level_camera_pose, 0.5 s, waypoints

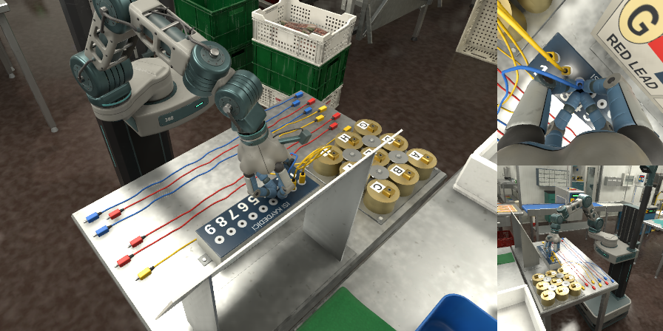R 58 650 572, 30 95 -5, -73 19 -66, 11, tips 0 -20 155, 18 0 155, 0 10 152, -10 0 152. Base. Camera 717, 0 71 71, 100 1 0
R514662393530595495427519434011t500500500i500500500m500500500r500500500 B500500500

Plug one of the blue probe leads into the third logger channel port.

R515663393529596495427519434014t500498500i501500500m500502500r498500500
